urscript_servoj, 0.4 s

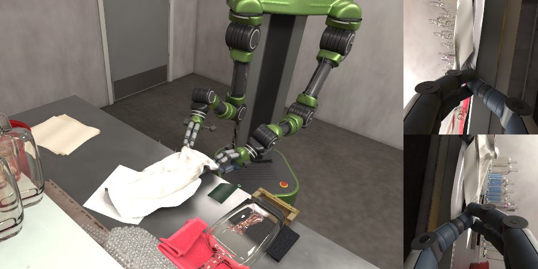R joints 43 -9 138 12 -87 -26, 480 -475 784, 95 -29 -13, 17 9 98, 0, tips 0 -4 146, 12 4 147, -12 5 147. L joints -46 30 74 16 -49 -19, 578 -387 761, 48 -87 10, 5 -9 -100, 0, tips 0 5 146, 12 -2 147, -12 -2 147. Torso joints 335. Camera 1350 -570 1403, -83 13 -55, 11 99 7
servoj([0.7428, -0.1587, 2.4028, 0.2130, -1.5201, -0.4489]) # right
rq_move(255) # right
set_thumb([0.000, -0.004, 0.146]) # right
set_index([0.012, 0.004, 0.147]) # right
set_middle([-0.012, 0.005, 0.147]) # right
servoj([-0.8104, 0.5161, 1.2840, 0.2777, -0.8604, -0.3313]) # left
rq_move(255) # left
set_thumb([0.000, 0.005, 0.146]) # left
set_index([0.012, -0.002, 0.147]) # left
set_middle([-0.012, -0.002, 0.147]) # left
set_torso([0.335])

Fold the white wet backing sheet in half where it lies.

servoj([0.7437, -0.1591, 2.4037, 0.2121, -1.5209, -0.4497]) # right
set_thumb([0.000, 0.014, 0.137]) # right
set_index([0.012, -0.010, 0.141]) # right
set_middle([-0.012, -0.008, 0.141]) # right
servoj([-0.7985, 0.5165, 1.2897, 0.2876, -0.8693, -0.3430]) # left
set_thumb([0.000, -0.013, 0.137]) # left
set_index([0.012, 0.011, 0.141]) # left
set_middle([-0.012, 0.011, 0.140]) # left
